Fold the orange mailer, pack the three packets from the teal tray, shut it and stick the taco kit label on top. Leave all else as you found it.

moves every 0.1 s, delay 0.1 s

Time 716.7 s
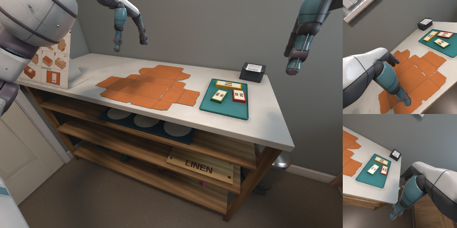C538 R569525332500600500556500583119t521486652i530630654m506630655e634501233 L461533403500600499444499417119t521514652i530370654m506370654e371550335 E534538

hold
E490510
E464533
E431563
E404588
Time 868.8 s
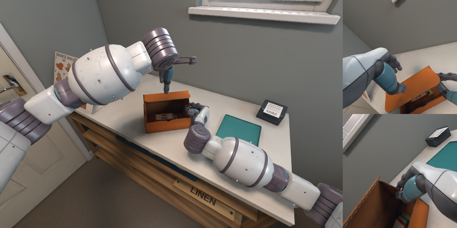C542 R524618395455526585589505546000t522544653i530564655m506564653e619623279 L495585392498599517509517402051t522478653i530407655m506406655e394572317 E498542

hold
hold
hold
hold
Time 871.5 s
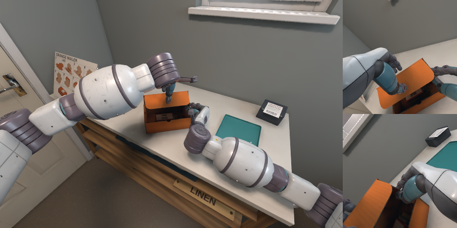C542 R524618395455526585589505546000t522544653i530564655m506564653e619623279 L496597390498598522509522403051t522478653i530407655m506406655e393579314 E498542

Ri500501500m500501500e496508494
hold
Rt500499500i500501500m500502500
Ri500501500m500502500
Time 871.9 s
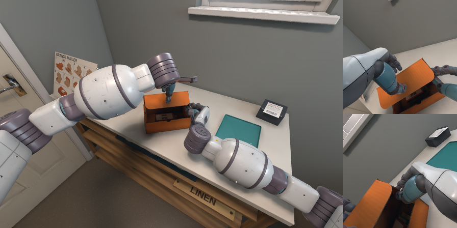C542 R524618395454526585589505546002t522542653i530566655m506565653e618625278 L496597390498598522509522403051t521478653i530407655m506406655e393579314 E498542

Rt500495500i500506500m500506500 L500501500t499499499
Rt500492500i500512500m500511501
Rt500490500i500513500m500514501
Rt500489500i500515500m500515501 Lt499499500
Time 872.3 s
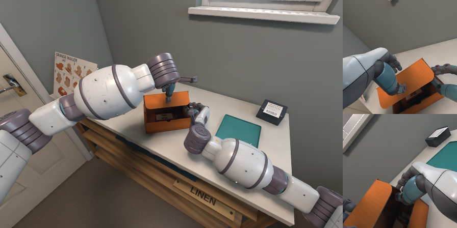C542 R524618395454526585589505546016t522537653i530573655m506573654e618625278 L496597390498598522509522403051t521478653i530407655m506406655e393579314 E498542

Rt500489500i500513500m500513501
Rt500488500i500513500m500512501
Ri500510500m500509500
Rt500495500
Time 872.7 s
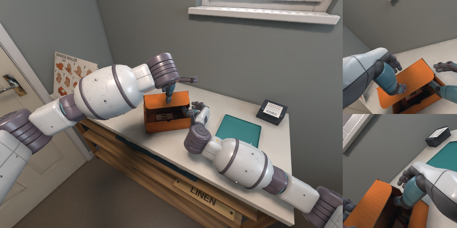C542 R524618395454526585589505546046t521523653i530590655m506590655e618625278 L496597390498598522509522403051t521478653i530407655m506406655e393579314 E498542

Rt500499500
Rt500501500 Lt499499501
hold
Re496506496
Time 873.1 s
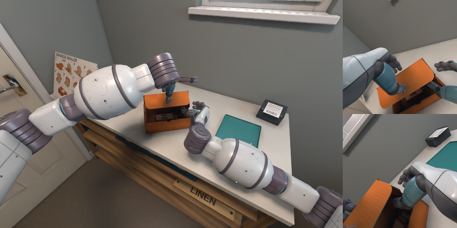C542 R524618395454526585589505546052t521521653i530594655m506593654e618625278 L496597390498598522509522403051t521478653i530407655m506406655e393579314 E498542

R500500499t500501500e494510492
R500501497e495510491
R502500490e497512485 Lt500499500
R506500478e504511479
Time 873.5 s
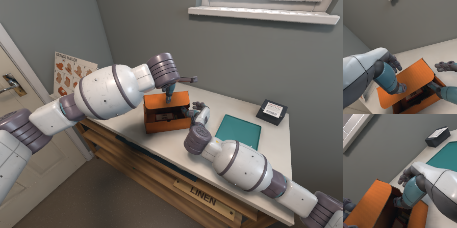C542 R524618394454526585589505546051t521522653i530594655m506593654e617628275 L496597390498598522509522403051t521478654i530407655m506406655e393579314 E498542

R516497477495495496500e520498478 Lt500499499
R530489489488487488500e543473486
R537484501483480483500e559444500
R538484509481477480500e561427509
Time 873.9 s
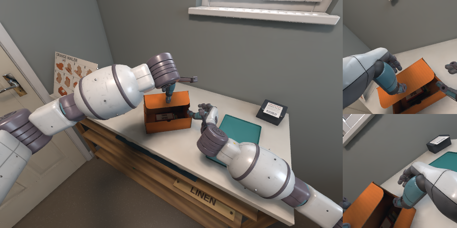C542 R533615386448541575583501556051t521522653i530594655m506593654e626626268 L496596390498598522509522403050t522477653i530407655m506406655e393579315 E498542

R533484514485475478500
R526486516490473477500
R519489516495471477500
R515491517499470478500
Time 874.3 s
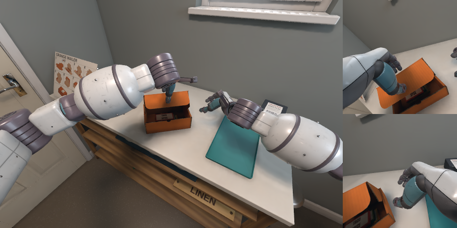C542 R545611390445571544554490583051t521522653i530594655m506593654e646597271 L496597390498598522509522403051t521478653i530407655m506406655e393579314 E498542

R512493518501470479500
R510493518503470479500
R508493518504470479500e503468516
R507494518504472480500 Lt500500501
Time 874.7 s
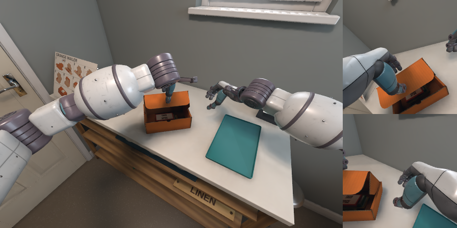C542 R550609396457587523507478597051t521522653i530594655m506593654e652581275 L496597390498598522509522403051t521478653i530407655m506406655e393579314 E498542

R505494519504472482500
R500497522504472483500
R495500526505472485500
R485505533507472491500
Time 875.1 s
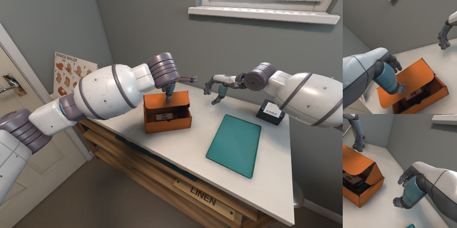C542 R551608405474596514460476589051t521522653i530594655m506593654e649572284 L496596390498598522509522403050t521477654i530407655m506406655e393579314 E498542

R477509539508473496500 Lt501501500
R470512541508474498500
R464514539508473499500
R457517533508473499500
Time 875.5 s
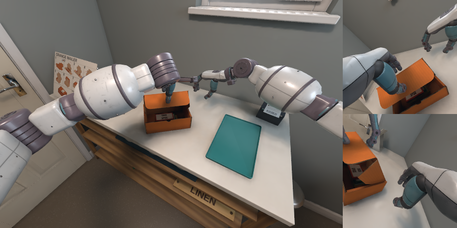C542 R540611421474596514427471562051t521522653i530594655m506593654e634576300 L496596390498598522509522403051t521478654i530407655m506406655e393579314 E498542

R447520521506476500500e442516536
R440522509503478501500e442513531 Lt501500499
R438523502502479502500e440511528
R438524497501479501500e438508526
